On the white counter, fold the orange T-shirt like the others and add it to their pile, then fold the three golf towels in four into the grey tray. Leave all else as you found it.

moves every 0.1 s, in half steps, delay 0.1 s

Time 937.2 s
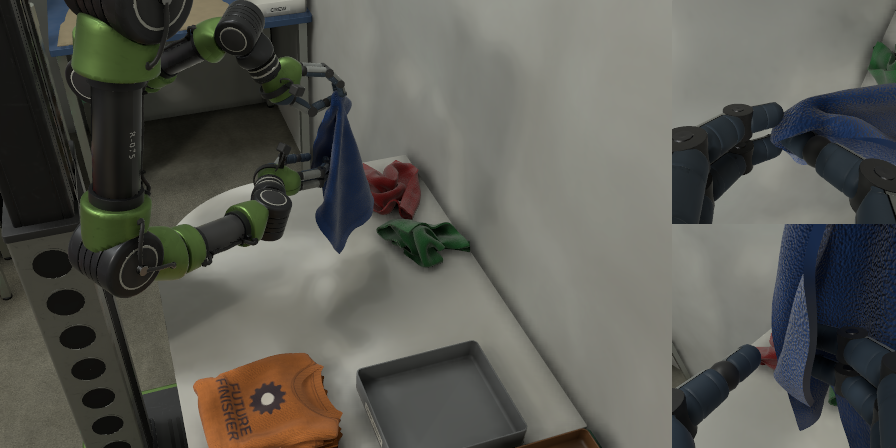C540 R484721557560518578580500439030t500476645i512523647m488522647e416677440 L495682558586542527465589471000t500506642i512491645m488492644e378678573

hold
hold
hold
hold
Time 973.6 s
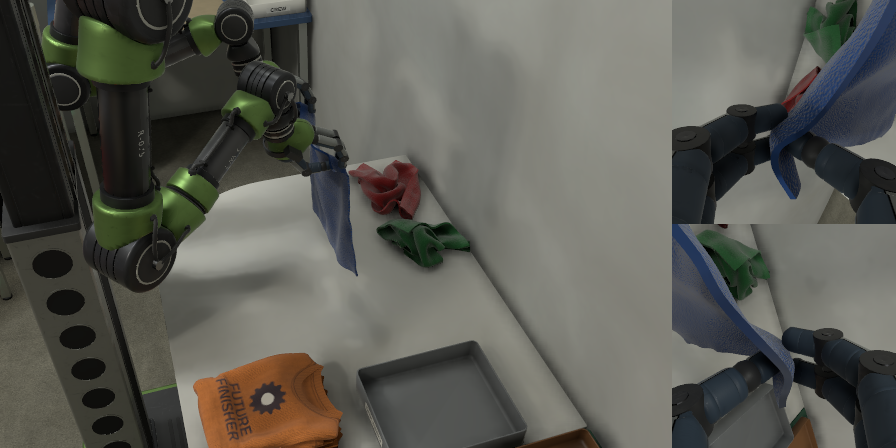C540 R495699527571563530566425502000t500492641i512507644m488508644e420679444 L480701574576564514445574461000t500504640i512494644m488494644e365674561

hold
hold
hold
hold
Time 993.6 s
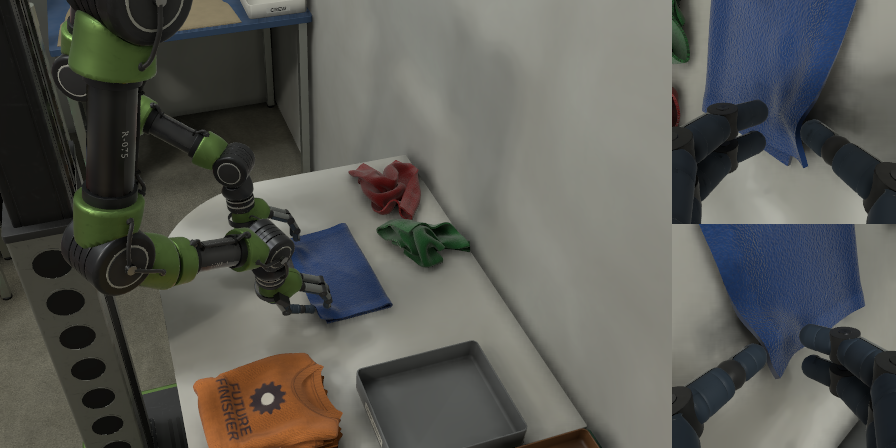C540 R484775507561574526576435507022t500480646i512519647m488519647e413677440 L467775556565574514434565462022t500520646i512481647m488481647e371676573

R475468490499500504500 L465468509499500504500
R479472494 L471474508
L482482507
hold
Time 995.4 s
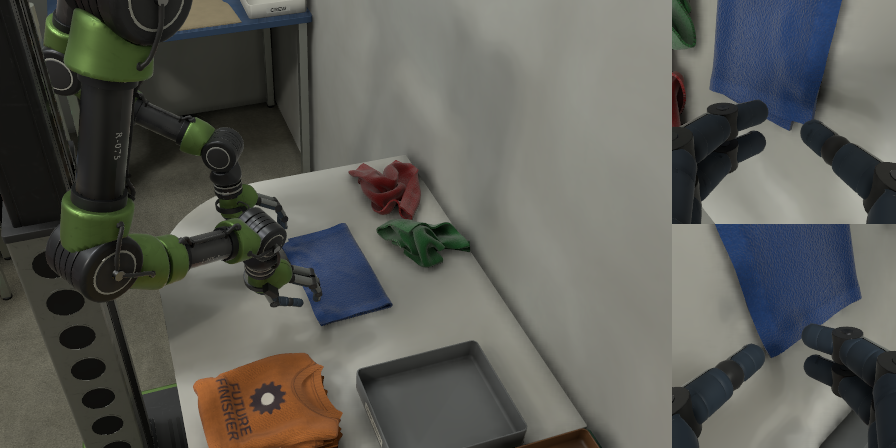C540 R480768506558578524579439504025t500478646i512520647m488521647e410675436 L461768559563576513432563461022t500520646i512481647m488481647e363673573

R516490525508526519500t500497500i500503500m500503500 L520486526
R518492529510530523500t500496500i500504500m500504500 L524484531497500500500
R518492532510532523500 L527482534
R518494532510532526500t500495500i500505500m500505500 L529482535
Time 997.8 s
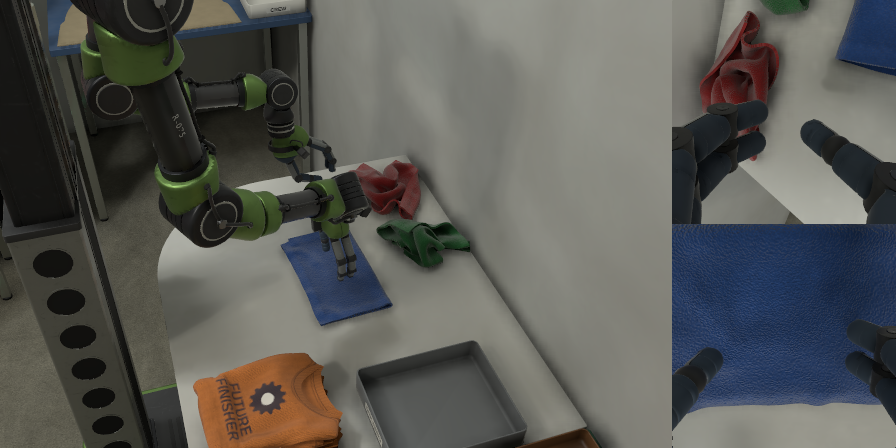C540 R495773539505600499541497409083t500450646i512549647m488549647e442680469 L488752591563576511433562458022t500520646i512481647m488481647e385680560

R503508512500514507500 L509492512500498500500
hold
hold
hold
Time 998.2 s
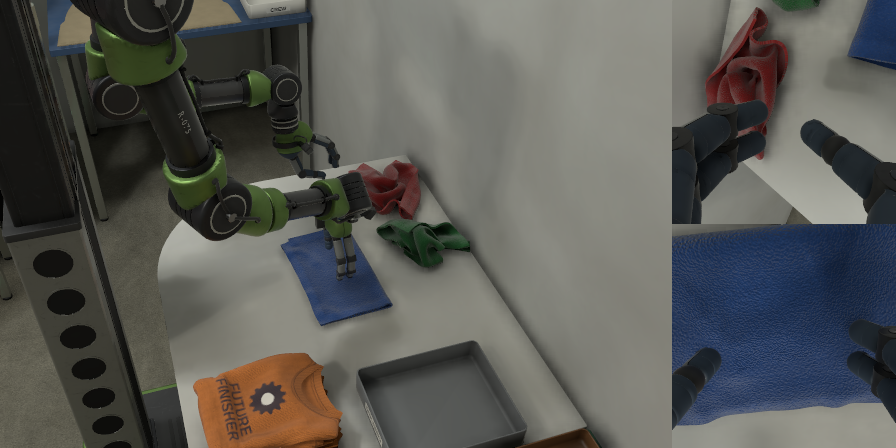C540 R496774541500600498534498406084t500449646i512550647m488550647e445679473 L489751593563577512433562458022t500520646i512481647m488481647e388680561

hold
hold
hold
R498498496 L497498498
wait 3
L498498499
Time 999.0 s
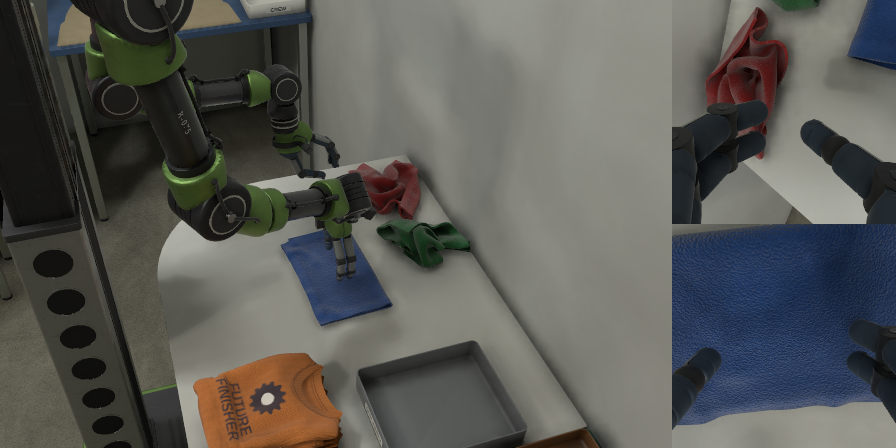C540 R495774541500600498534498406084t500449646i512550647m488550647e445679472 L489751593563577512434562458022t500520646i512481647m488481647e388680561

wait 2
R498506499
R498512499
R498518499
R498522499
R498524499
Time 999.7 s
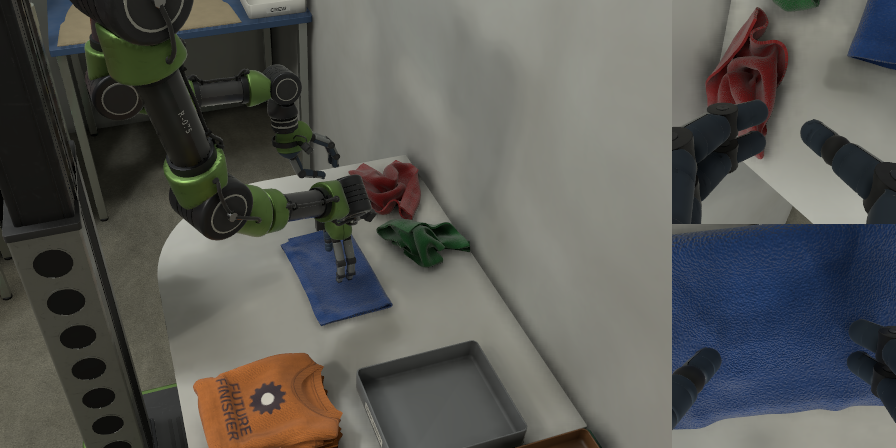C540 R495776541500600498534498406084t500449646i512550647m488550647e445679473 L489751593563577512434562458022t500520646i512481647m488481647e388680561

R498524499
R498522499
R498520499
hold
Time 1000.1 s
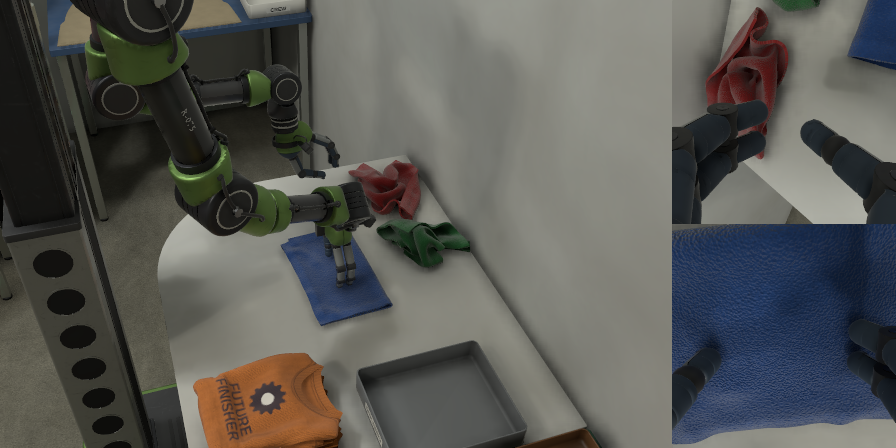C540 R495780541500600498534498406084t500449646i512550647m488550647e447678475 L489751593563577512434562458022t500520646i512481647m488481647e388680561

hold
hold
Rt500499499
Rm500501499
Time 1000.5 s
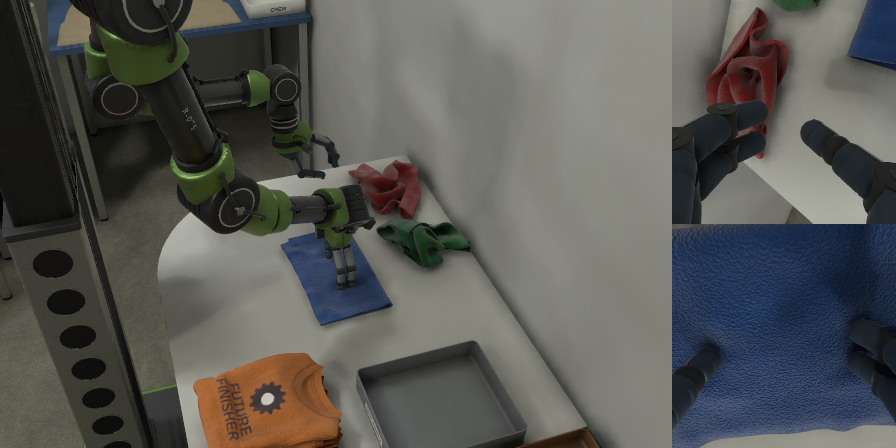C540 R495781541500600499534498406084t500449645i512550647m488550647e448678476 L489751593563576512434562458022t500520646i512481647m488481647e388680561

hold
Rt500505500i500497500m500497500
Rt500514500i500490500m500490500
Rt500525498i500482499m500482500
Rt500530495i500476497m500476498
R497504498t500523495i500480497m500479497
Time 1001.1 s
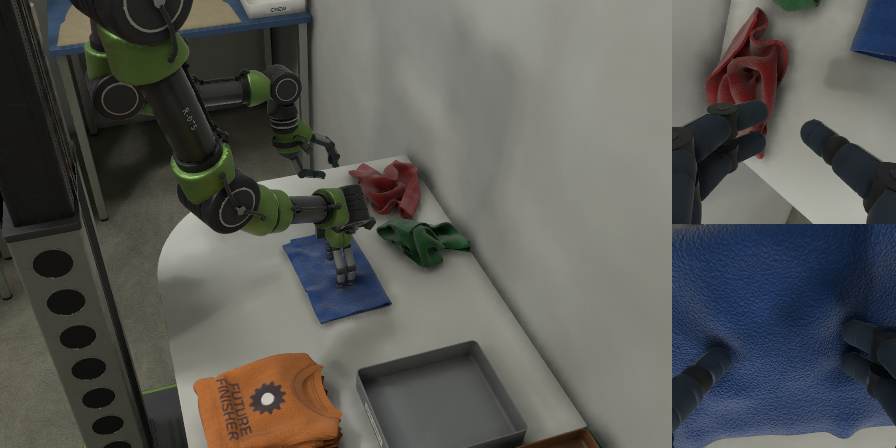C540 R496781541500600498534498406073t500456645i512546647m488546646e448678476 L489751593563577512434562458022t500520646i512481647m488481647e388680561

Rt500512498i500486498m500486498
Rt500503501i500493500m500493500
Rt500499503i500497501m500497501
Rt500497502i500500501m500500501
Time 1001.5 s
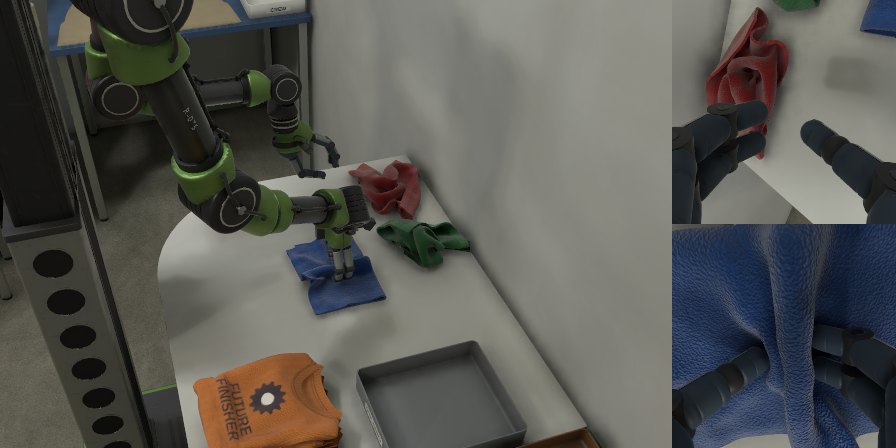C540 R495782541500600498534498406025t500481641i512524644m488524644e448678476 L489751593563577512434562458022t500520646i512481647m488481647e388680561

Rt500489503i500507502m500508502
Rt500480503i500515502m500515502
R498502499t500479502i500517501m500517501
Rt500482501i500516501m500516501
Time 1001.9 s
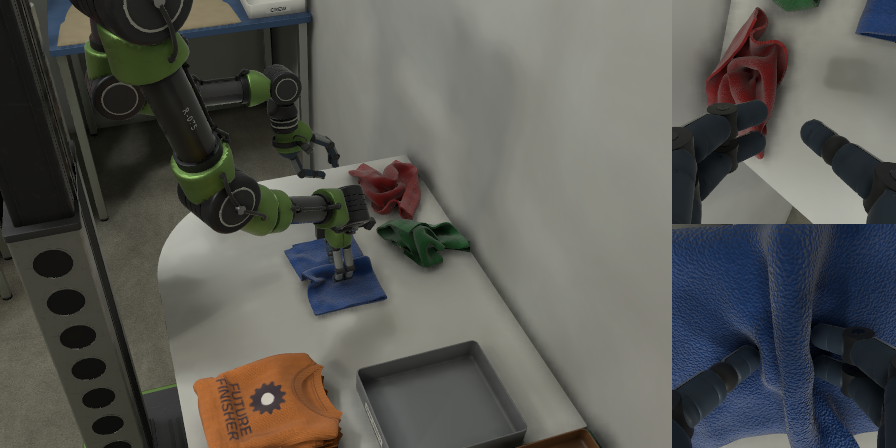C540 R495781541501600498534498406033t500476644i512526646m488526646e448678476 L489751593563576512434562458022t500520646i512481647m488481647e388680561

Rt500486500i500513500m500513500
Rt500490500i500510500m500510500
hold
Rt500505500i500496500m500496500
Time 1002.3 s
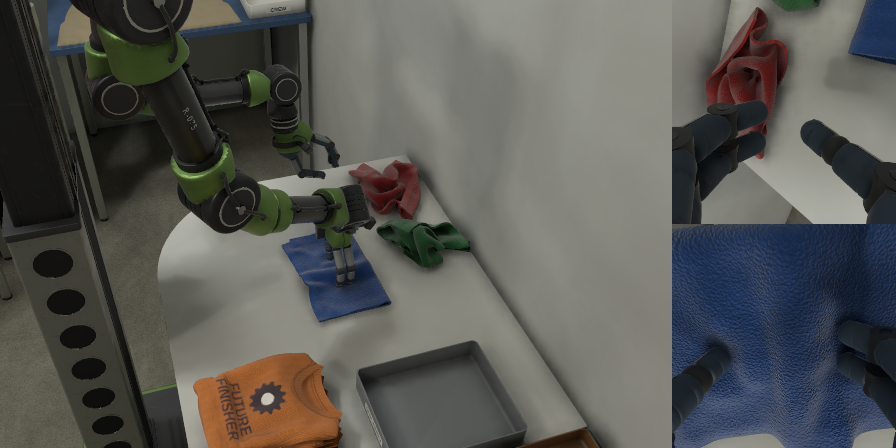C540 R496781541501600499534498406073t500454645i512544646m488544646e448678476 L489751593563577512434562458022t500520646i512481647m488481647e388680561

Rt500521498i500483499m500483499
Rt500533493i500473497m500473497
Rt500534490i500472495m500472495
Rt500523492i500478495m500478495
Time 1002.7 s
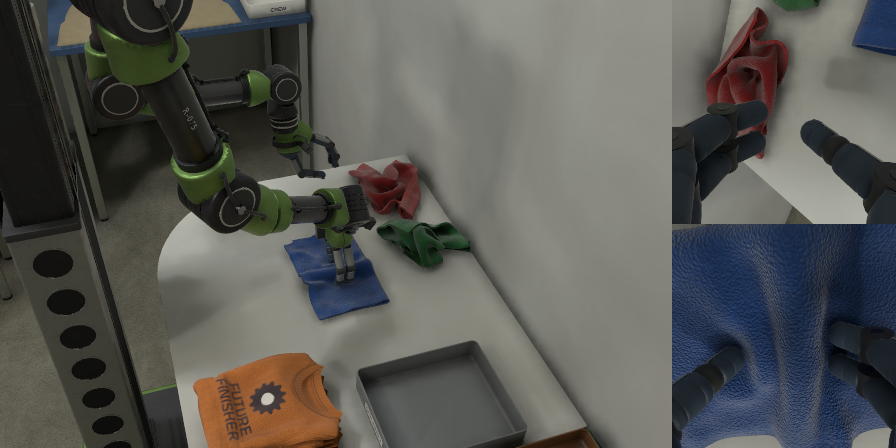C540 R496781541500600498534498406044t500471644i512532646m488532645e448678476 L489751593563576512434562458022t500520646i512481647m488481647e388680561

Rt500510499i500487498m500487498
Rt500499504i500495501m500495501
Rt500496504i500498501m500498501
Rt500489505i500506502m500506502
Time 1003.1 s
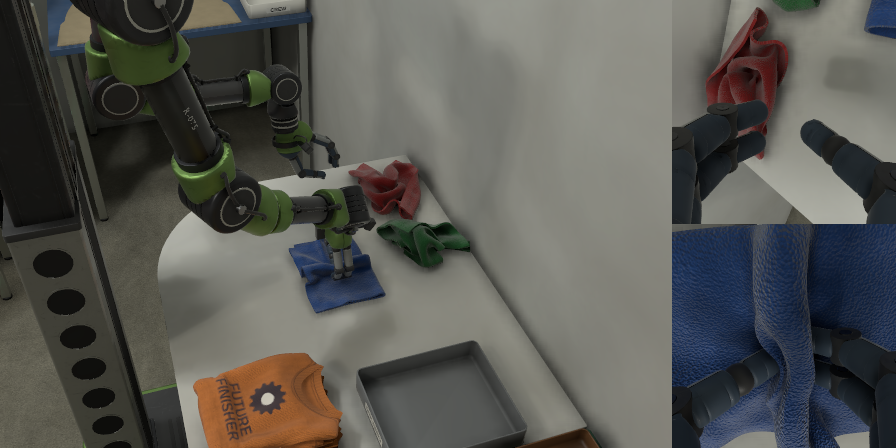C540 R495782541500600498534498406011t500488640i512517644m488517644e448678476 L489751593563577512434562458022t500520646i512481647m488481647e388680561

Rt500481504i500515502m500515502
R498502499t500480503i500517502m500518502
Rt500482502i500516501m500517501
Rt500486501i500513501m500513501
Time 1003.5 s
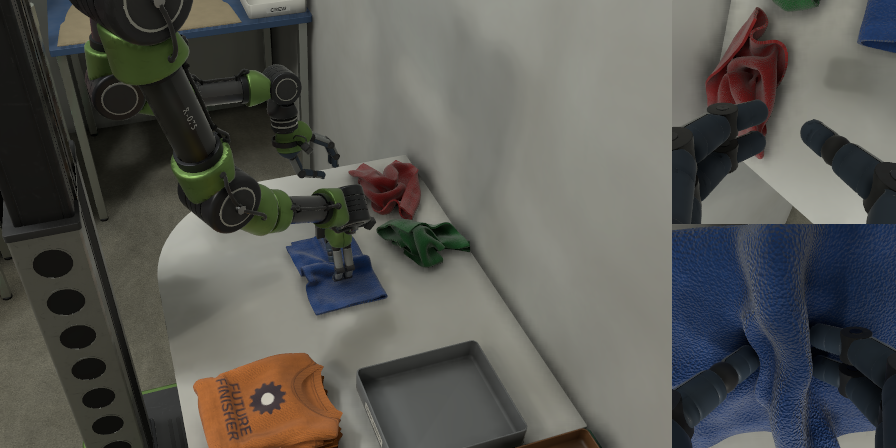C540 R496781541501600498534498406037t500473644i512527646m488527646e448678476 L489751593563577512434562458022t500520646i512481647m488481647e388680561

Rt500489501i500510501m500510501
hold
Rt500504500i500497500m500497500
Rt500520497i500485498m500485498
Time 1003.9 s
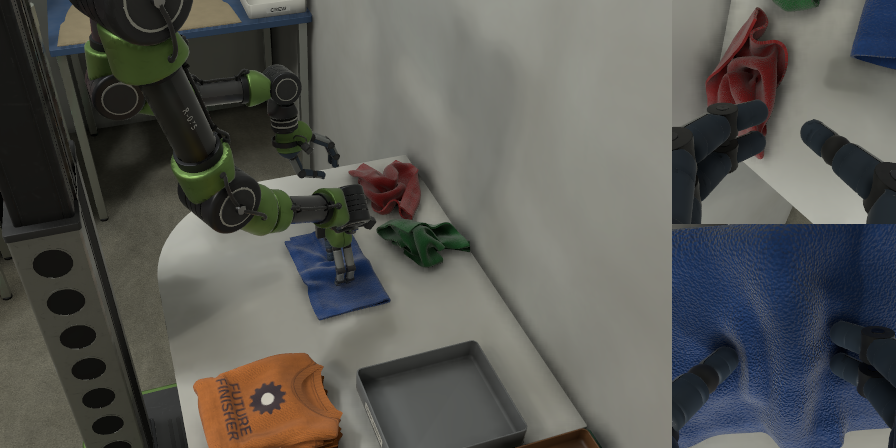C540 R496781541501600499534499406062t500460645i512539647m488539647e448678476 L489751593563576512434562458022t500520646i512481647m488481647e388680561

Rt500532491i500475495m500475495
Rt500533488i500473493m500473493
Rt500522491i500479494m500479494
Rt500508499i500489498m500489498
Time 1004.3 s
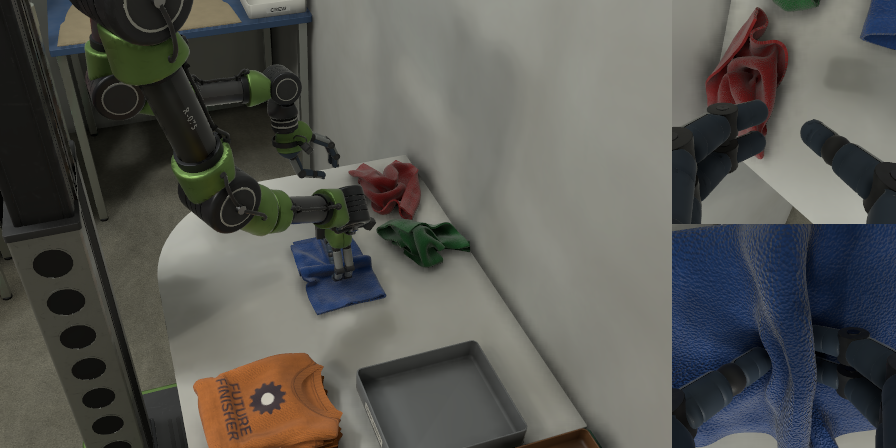C540 R495782541500600498534498406013t500488639i512518643m488518643e448678476 L489751593563577512434562458022t500520646i512481647m488481647e388680561

Rt500500503i500495500m500494500
Rt500496504i500498501m500498501
Rt500496504i500500501m500499501
Rt500496503m500500501
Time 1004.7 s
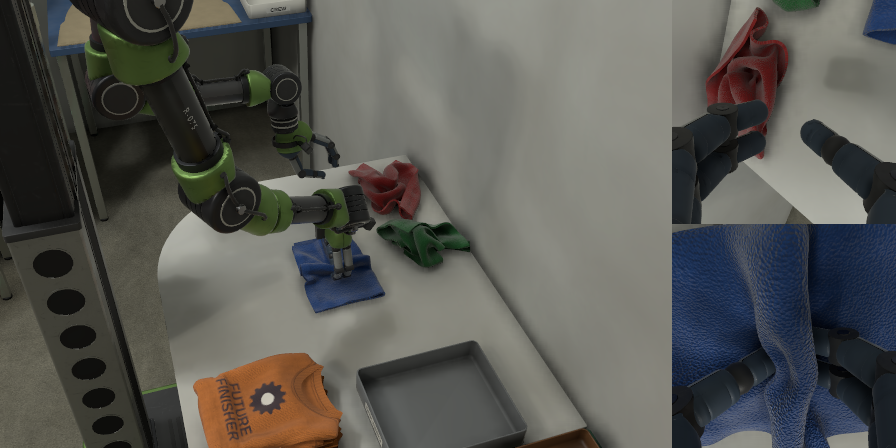C540 R495782541500600498534498406011t500488640i512516644m488517644e448678476 L489751593563576512434562458022t500520646i512481647m488481647e388680561

Rt500497502i500501501
Rm500501501
Rt500498501i500501501
Rt500496501i500503501m500503501
Rt500491501i500507501m500507501
Rt500489501i500510501m500510501
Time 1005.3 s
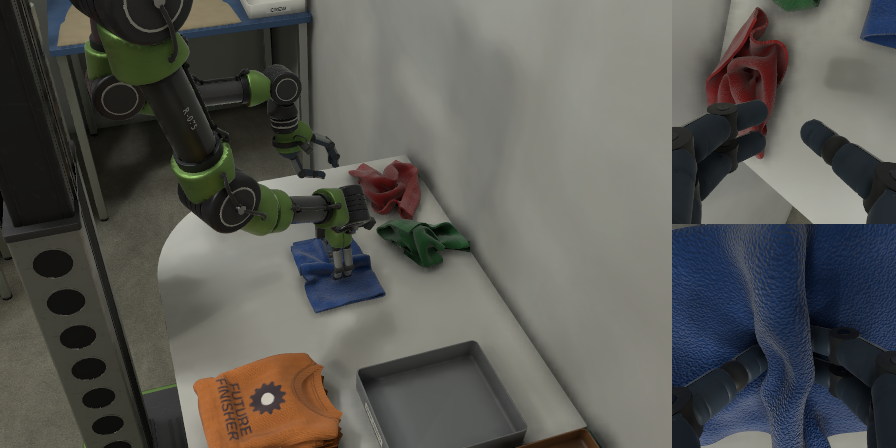C540 R495781541500600498534498406019t500482644i512518645m488518645e448678476 L489751593563576512434562458022t500520646i512481647m488481647e388680561

Rt500490501i500510501m500510501
Rt500492501i500509501m500509501
Rt500493502i500507501m500507501
Ri500506501
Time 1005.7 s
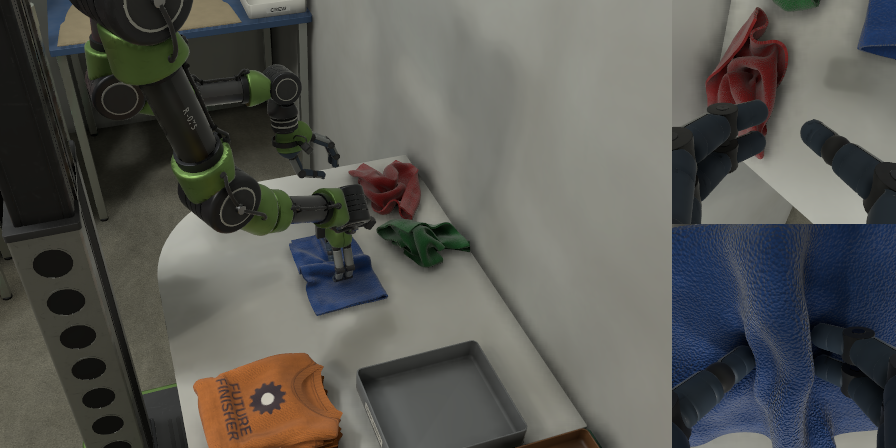C540 R496781541500600498534498406036t500473644i512526646m488526646e448678476 L489751593563576512434562458022t500520646i512481647m488481647e388680561

Rt500500501i500500501m500500501
Rt500511497i500491498m500492498
Rt500524491i500481495m500482495
Rt500531486i500475492m500475492
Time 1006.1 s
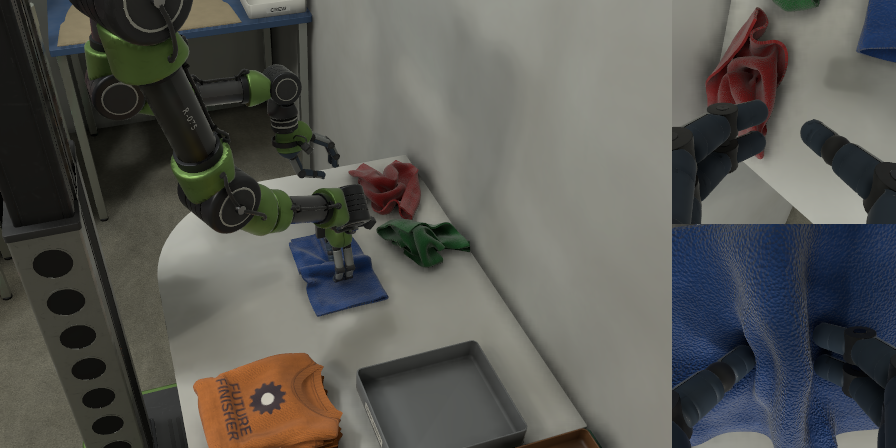C540 R496781541500600499534498406031t500476644i512524646m488525645e448678476 L489751593563576512434562458022t500520646i512481647m488481647e388680561

Rt500520492i500482495m500482495
Rt500508499i500491499m500491499
Rt500504501i500495500m500494500
Rt500501501i500498500m500497500
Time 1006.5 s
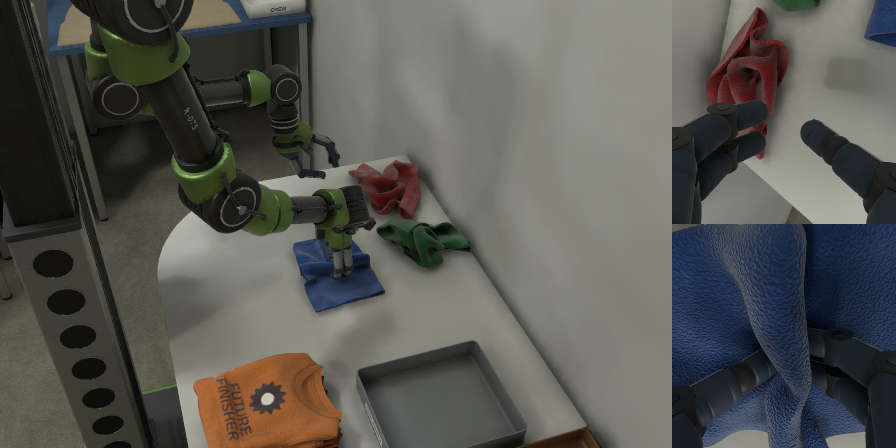C540 R495782541500600498534498406007t500489641i512513644m488514644e448678476 L489751593563577512434562458022t500520646i512481647m488481647e388680561

Rt500494503i500504502m500503502
Rt500489504i500508502m500507502
Rt500488504i500509502m500508502
Rt500490503i500509502m500508502
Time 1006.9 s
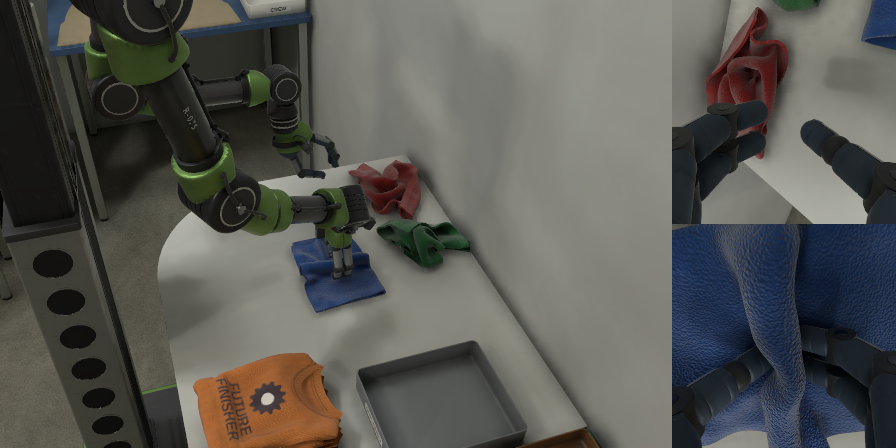C540 R496781541500600498534498406017t500483644i512517645m488517645e448678476 L489751593563577512434562458022t500520646i512481647m488481647e388680561

Rt500492502i500508502m500507502
Rt500493502m500506502
Rt500499501i500500501m500500501
Rt500509497i500493498m500494498
Rt500519492i500485495m500486495
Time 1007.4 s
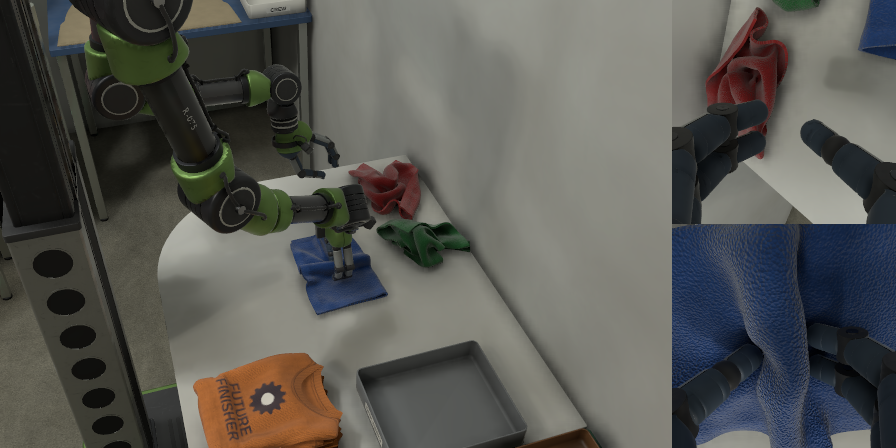C540 R496781541501600499534499406029t500477646i512523647m488522647e448678476 L489751593563576512434562458022t500520646i512481647m488481647e388680561

Rt500525489i500480493m500480493
Rt500516493i500487496m500486496
Rt500508497i500493498m500493498
Rt500512496i500491497m500490497
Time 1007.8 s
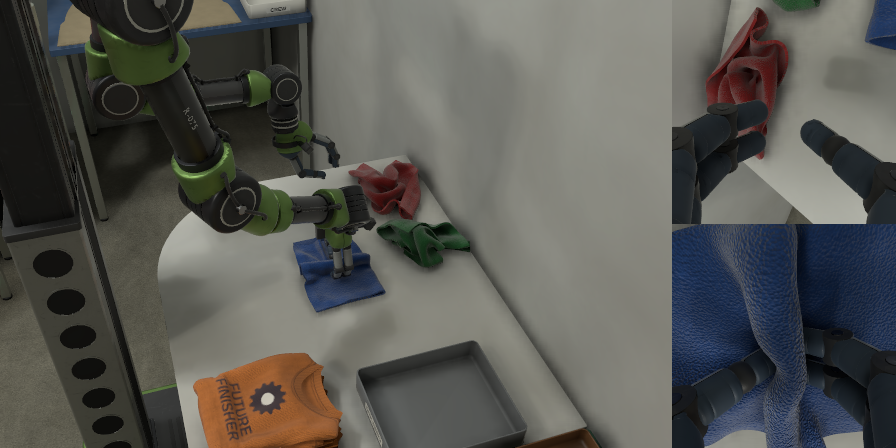C540 R496782541500600498534498406007t500489641i512512644m488513644e448678476 L489751593563577512434562458022t500520646i512481647m488481647e388680561

Rt500512496
Rt500520490i500484494m500483493
Rt500522488i500481493m500481492
Rt500522487i500481492m500480491
Rt500523487
Ri500481491
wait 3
R497496498
R497488498
R497474498
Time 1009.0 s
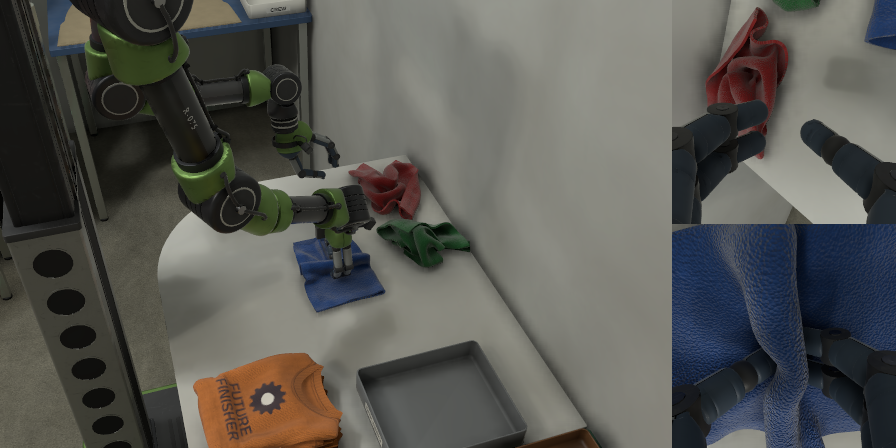C540 R496781541501600498534498406005t500490642i512512644m488512644e448678476 L489751593563577512434562458022t500520646i512481647m488481647e388680561

R498460499503500500500
R500448497
R500442497
R498440499
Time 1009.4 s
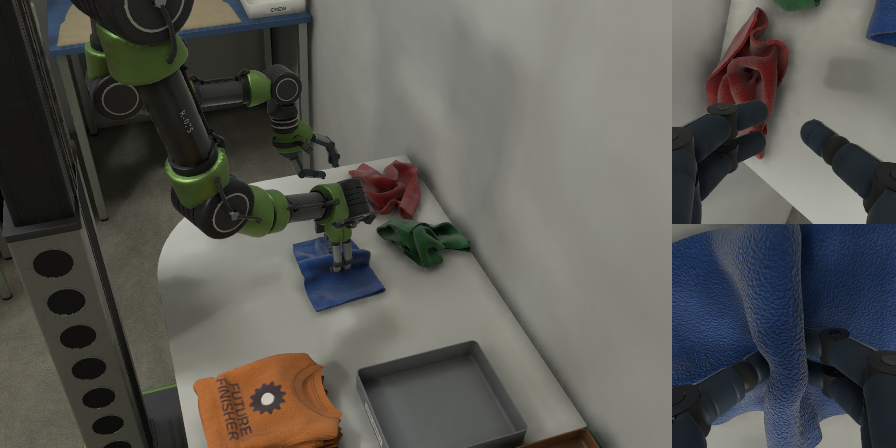C540 R495776541501600499534499406004t500490642i512511644m488512644e445679473 L489751593563577512434562458022t500520646i512481647m488481647e388680561

R498440499
R498440499501496498500
R500440497502490494500
R505440491503484490500
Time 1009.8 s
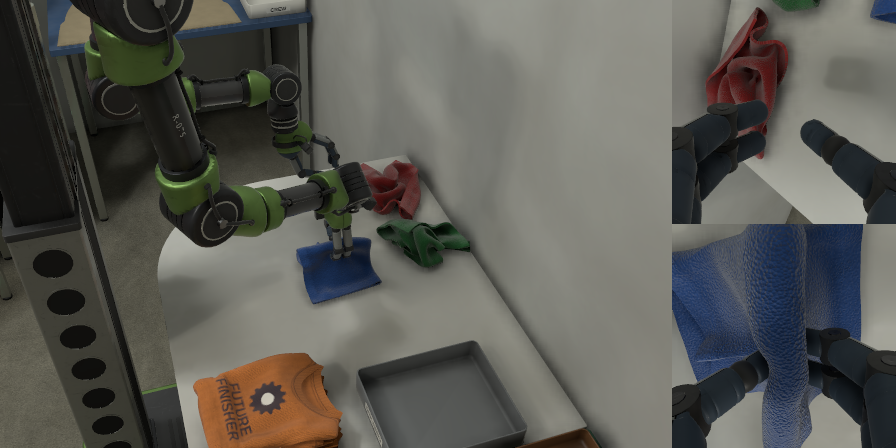C540 R495766541501600500534499406004t500490642i512511644m488512644e441680469 L489751593563577512434562458022t500520646i512481647m488481647e388680561

R508442483504478485500
R515442477503472482500
R520442470502470481500
R524444465502472481500
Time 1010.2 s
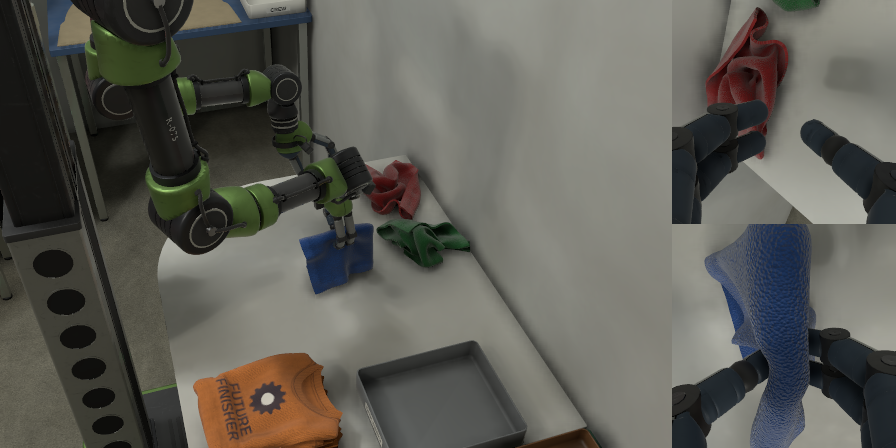C540 R497758539507600502542499409004t500490642i512511644m488512644e438680466 L489751593563577512434562458022t500520646i512481647m488481647e388680561

R525450464502474484500
R522460469503478487500
R515470477501484488500
R508482486
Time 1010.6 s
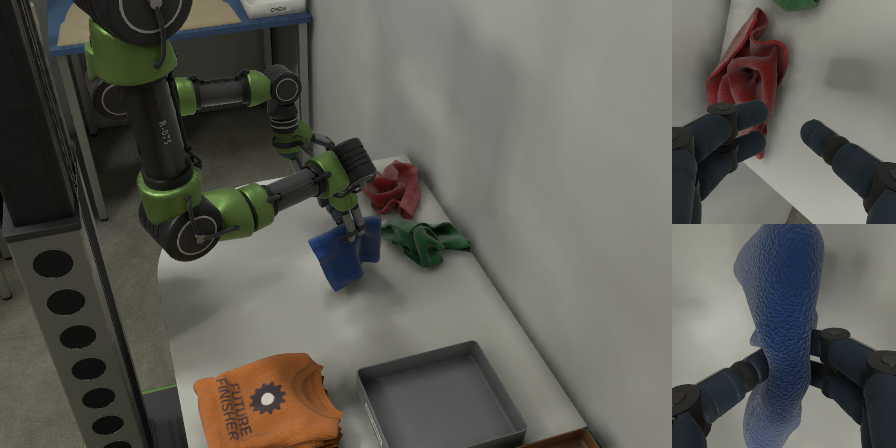C540 R501749534516599505556495417004t500490642i512511644m488512644e435681463 L489751593563577512434562458022t500520646i512481647m488481647e388680561

hold
hold
Rm500480491
hold
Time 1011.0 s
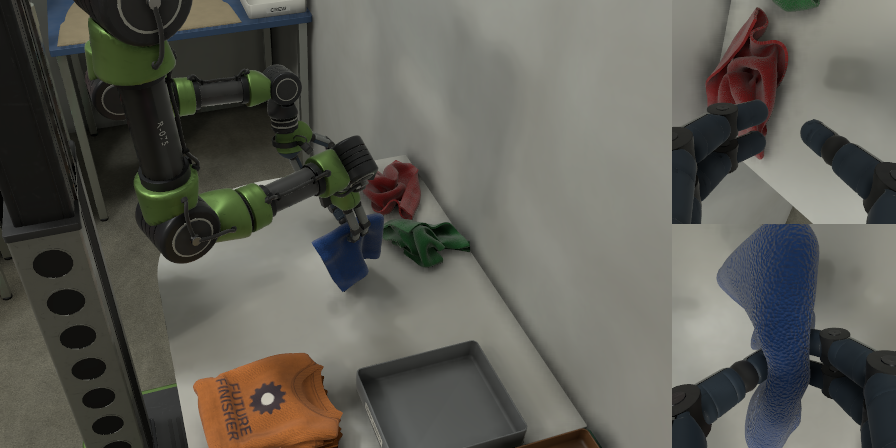C540 R503746532520598506560493420004t500490642i512511644m488512644e434681462 L489751593563577512434562458022t500520646i512481647m488481647e388680561

hold
hold
hold
R498500499500498500500
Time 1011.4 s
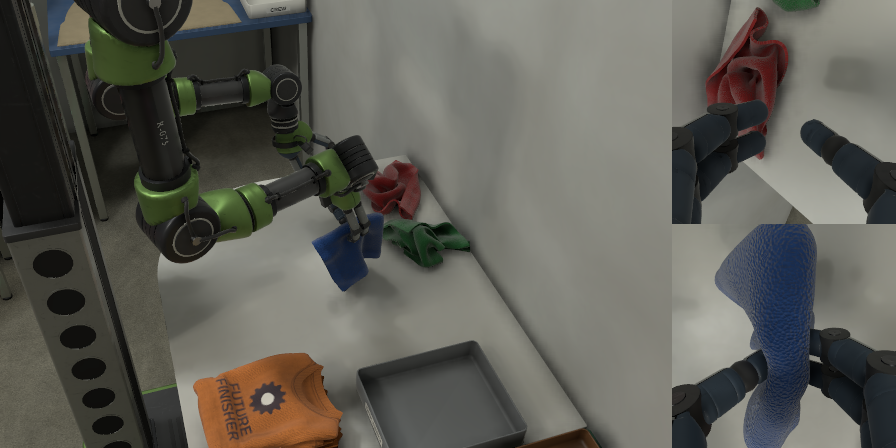C540 R503746532520598506560493420004t500490642i512511644m488512644e434681462 L489751593563577512434562458022t500520646i512481647m488481647e388680561

hold
hold
R498498499
hold
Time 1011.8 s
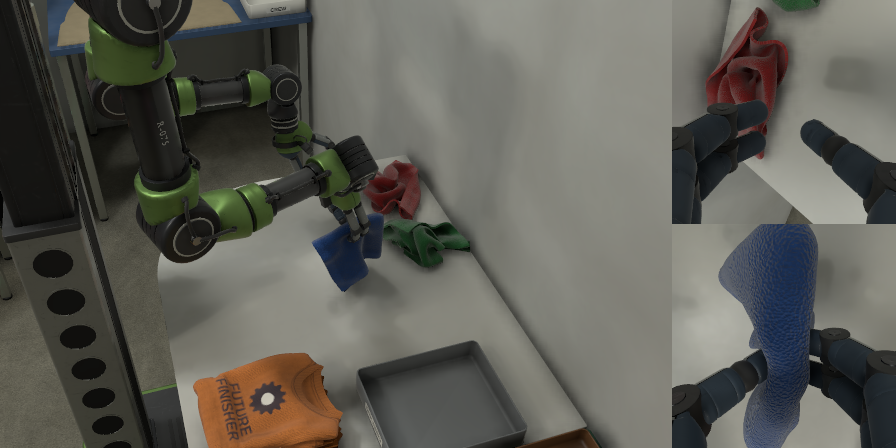C540 R503746532520598506560493420004t500490642i512511644m488512644e434681462 L489751593563577512434562458022t500520646i512481647m488481647e388680561

hold
hold
hold
hold
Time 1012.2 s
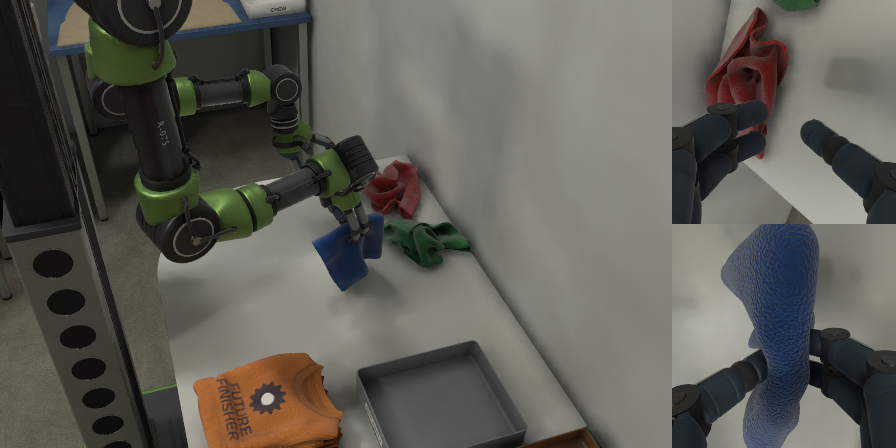C540 R503746532520598506560493421004t500490642i512511644m488512644e434681462 L489751593563577512434562458022t500520646i512481647m488481647e388680561

hold
hold
hold
hold
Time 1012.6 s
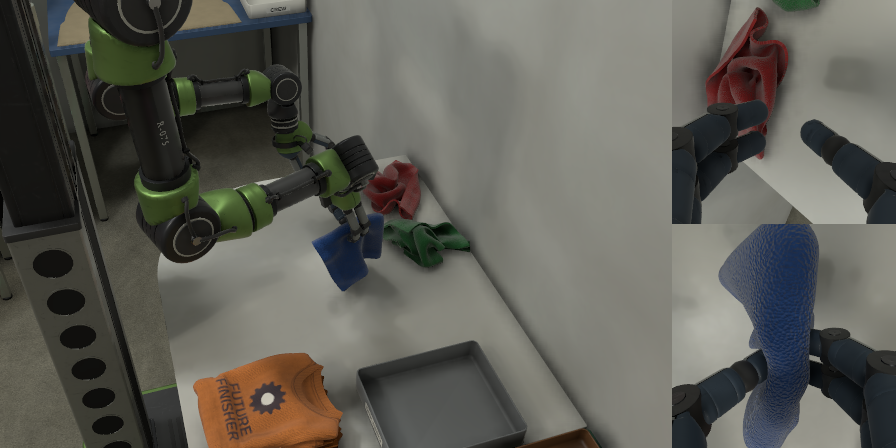C540 R503746532520598506560493421004t500490642i512511644m488512644e434681462 L489751593563577512434562458022t500520646i512481647m488481647e388680561

hold
hold
hold
R500498497
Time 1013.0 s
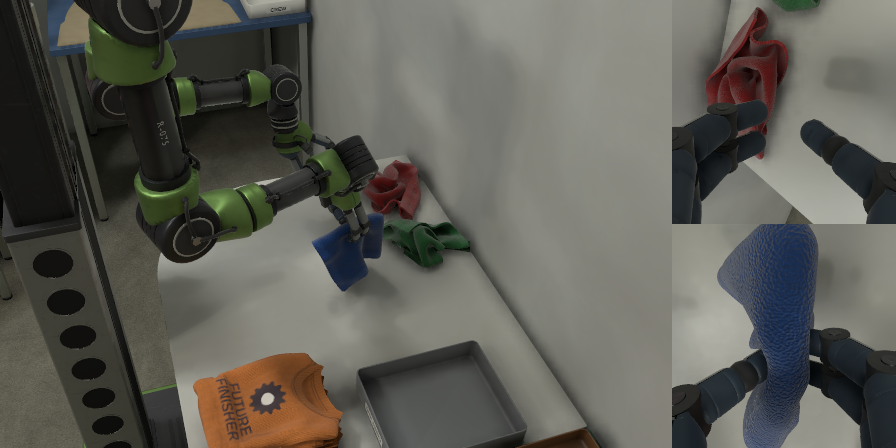C540 R503746532520598506560493421004t500490642i512511644m488512644e434681462 L489751593563577512434562458022t500520646i512481647m488481647e388680561

R502498494500498500500
R506496489498496499500
R508494483500492497500
R513494477498490496500
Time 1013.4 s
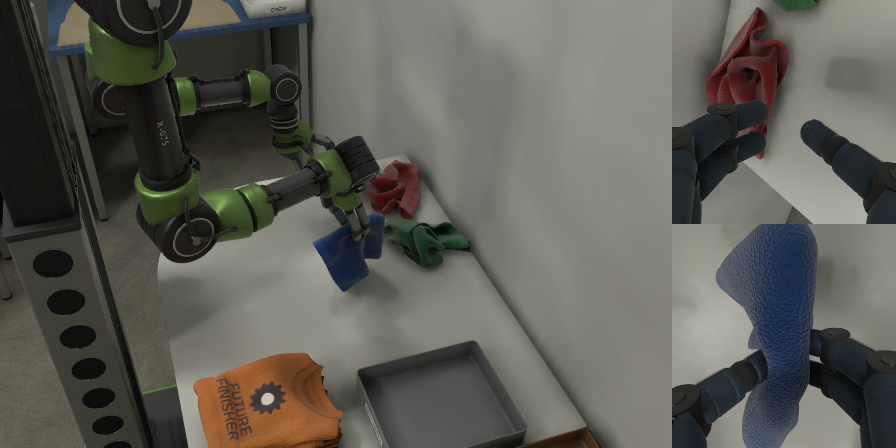C540 R503746531520598506561493421004t500490642i512511644m488512644e434681462 L489751593563577512434562458022t500520646i512481647m488481647e388680561

R515492471498486496500
R520492465496484495500
R522490461496482495500
R526490457495482494500
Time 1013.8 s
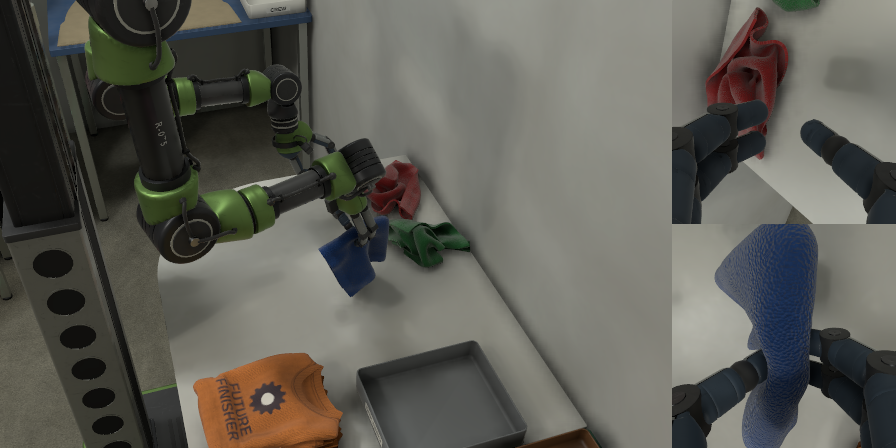C540 R506745526522597506567490426004t500490642i512511644m488512644e434681462 L489751593563577512434562458022t500520646i512481647m488481647e388680561

R530488455495480494500
R532488449495478491500
R533488447495476491500
R534488446495474491500
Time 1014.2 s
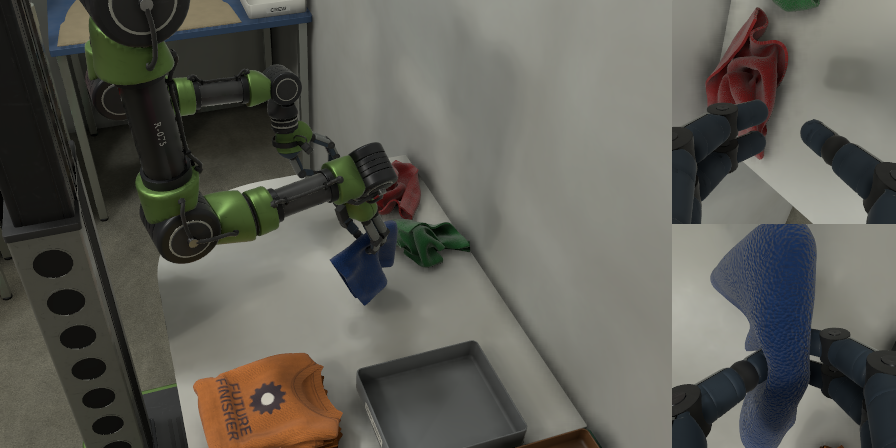C540 R511743518525597507574485435004t500491642i512511644m488512644e435681462 L489751593563577512434562458022t500520646i512481647m488481647e388680561

R535488444493474492500 L498498499
R535490444493474492500
R537490442493474492500
R535492444495472491500
